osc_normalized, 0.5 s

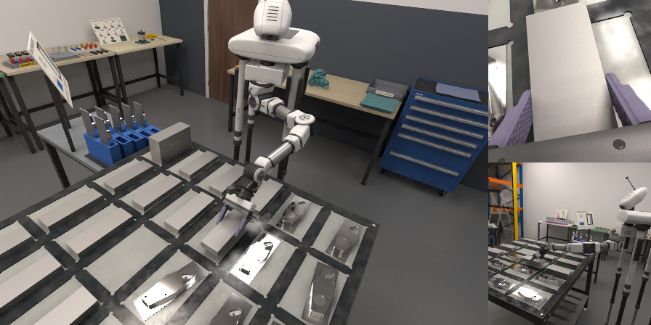R 960 104 47, 67 -18 -72, -26 -97 0, 75. Base. Camera 1590 329 820, -78 -23 -58, -32 94 6

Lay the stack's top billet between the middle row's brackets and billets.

[-0.004, -0.010, -0.161, -0.008, -0.030, 0.001, -0.18, 0.000, 0.000, 0.000]
